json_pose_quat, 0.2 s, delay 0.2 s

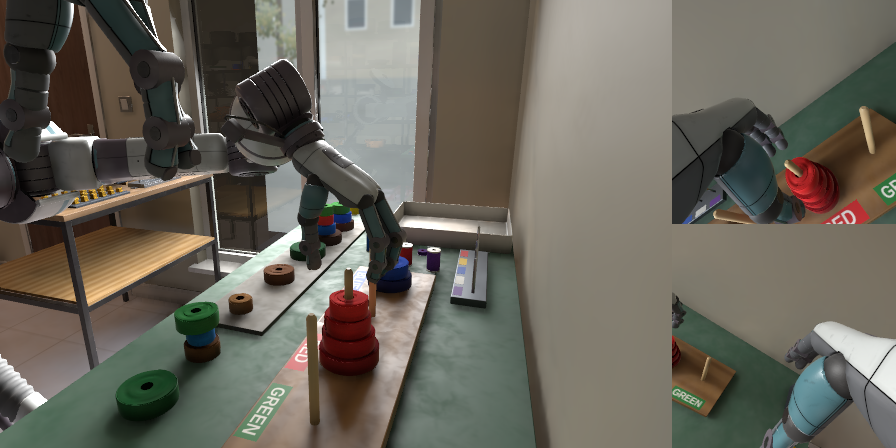R 785 -231 1213, 0 0 -100, 100 0 0, 119, tips 21 -14 152, 30 130 154, 6 130 155. L 873 68 1017, 0 -1 -100, -100 9 -1, 73, tips 22 -11 153, 30 -104 155, 6 -105 155. Base. Camera 1054 -469 1246, -32 90 -29, 94 33 -1
{"right": {"position": [0.785, -0.231, 1.213], "rotation": [0.001, -0.707, -0.707, 0.000], "gripper": 0.119, "thumb": [0.021, -0.014, 0.152], "index": [0.030, 0.130, 0.154], "middle": [0.006, 0.130, 0.155]}, "left": {"position": [0.873, 0.068, 1.017], "rotation": [0.002, 0.673, -0.739, 0.006], "gripper": 0.073, "thumb": [0.022, -0.011, 0.153], "index": [0.030, -0.104, 0.155], "middle": [0.006, -0.105, 0.155]}, "base": [0.000, 0.000, 0.000]}

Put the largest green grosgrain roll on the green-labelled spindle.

{"right": {"position": [0.784, -0.230, 1.214], "rotation": [0.000, -0.707, -0.707, 0.000]}, "left": {"position": [0.828, 0.149, 1.047], "rotation": [0.025, 0.694, -0.719, 0.028], "gripper": 0.106, "thumb": [0.022, 0.007, 0.153], "index": [0.030, -0.122, 0.155], "middle": [0.006, -0.122, 0.155]}}
